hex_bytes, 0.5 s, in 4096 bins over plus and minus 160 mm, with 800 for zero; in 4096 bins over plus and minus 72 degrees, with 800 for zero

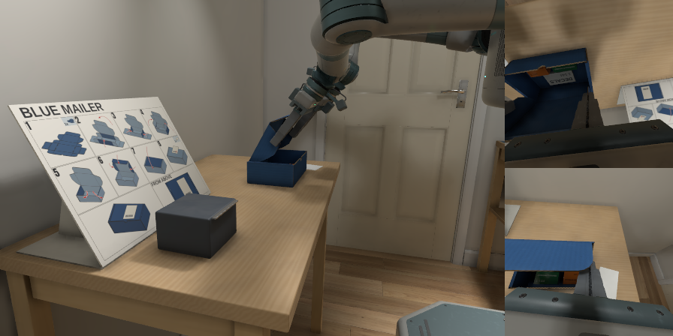R 144 160 1169, -55 79 26, 44 1 90, 2. L 69 159 989, -56 80 20, -34 0 -94, 2. Base. Camera 1055, 0 24 97, 100 0 0

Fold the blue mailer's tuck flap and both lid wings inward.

74481583881B8E87C7FFF8E381C83E8206FF841FFC800800800
